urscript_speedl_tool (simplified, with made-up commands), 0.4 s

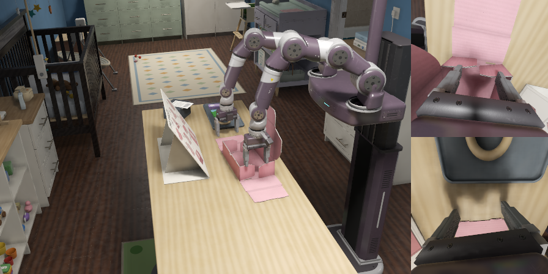R 73 943 1847, 1 100 -1, 94 -1 35, 94. L 174 879 1444, -1 100 -1, -97 -1 -24, 77. Base. Camera 961, -2 47 89, 100 4 0

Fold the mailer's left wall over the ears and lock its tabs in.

right: speedl(in_tool([-0.001, -0.001, 0.018, 0.00, 0.00, 0.00]), a=5)
right: rq_move(1)
left: speedl(in_tool([0.000, 0.000, 0.000, 0.00, 0.00, 0.00]), a=5)
left: rq_move(46)
set_base([0.000, 0.000, 0.000])
